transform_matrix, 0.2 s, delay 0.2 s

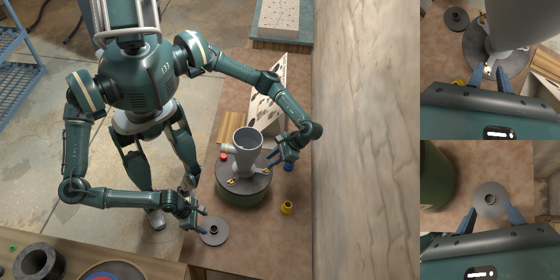R 516 -46 99, 31 45 -84, 83 -57 0, 63. L 493 277 222, -28 -48 -83, -86 51 0, 29. Base. Camera 930 -273 1198, -52 33 -78, 55 84 -1
right matrix: 0.475 0.825 0.306 0.516 0.693 -0.565 0.448 -0.046 0.542 -0.001 -0.840 0.099; gripper: 0.063
left matrix: -0.423 -0.861 -0.281 0.493 -0.716 0.508 -0.479 0.277 0.555 -0.002 -0.832 0.222; gripper: 0.029
base: 0.000 0.000 0.000

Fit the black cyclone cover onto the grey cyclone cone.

right matrix: 0.453 0.845 0.282 0.518 0.714 -0.534 0.452 -0.030 0.533 -0.004 -0.846 0.080
left matrix: -0.423 -0.862 -0.281 0.493 -0.716 0.508 -0.480 0.277 0.556 -0.002 -0.831 0.222
